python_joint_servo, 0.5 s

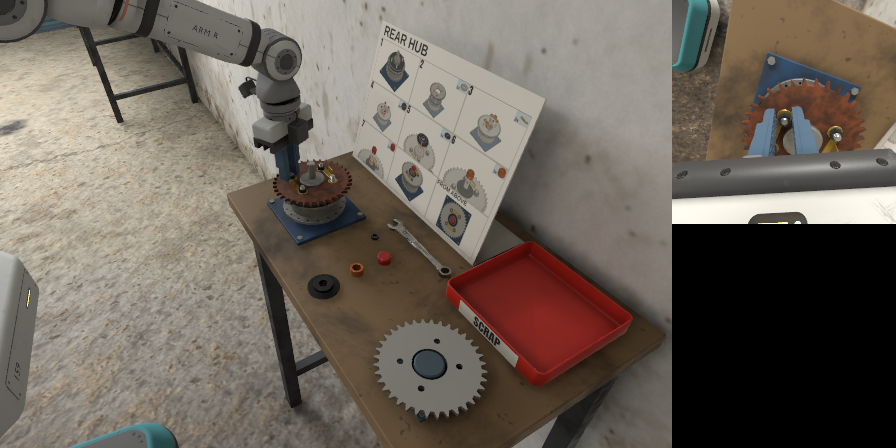R joints -14 41 81 0 59 -108, 667 153 96, 0 0 -100, 84 54 0, 17. Torso joints 483. Base. Camera 498 -594 605, 25 72 -65, 93 -36 -4
arm.servo_j([-0.248, 0.713, 1.406, -0.001, 1.023, -1.892])
arm.gripper.move(0.017)
torso.move(0.483)
base.move(0.000, 0.000, 0.000)

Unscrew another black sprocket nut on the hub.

arm.servo_j([-0.245, 0.726, 1.381, -0.001, 1.035, -0.695])
arm.gripper.move(0.018)
